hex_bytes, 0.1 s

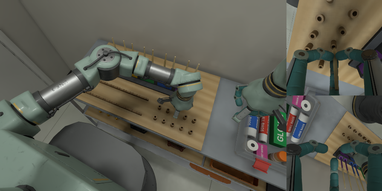R 296 474 186, 0 100 0, -94 -1 33, 29, tips 0 -23 132, 20 11 132, -19 11 132. L 138 684 281, 0 100 0, -58 0 81, 4, tips 0 12 131, 8 -5 131, -8 -5 131. Base. Camera 1565, -3 89 46, 100 4 0

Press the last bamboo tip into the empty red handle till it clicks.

800800800800800800CB980080080080080080080080080080284885C800800800FFF800800800800800800800800800800800800
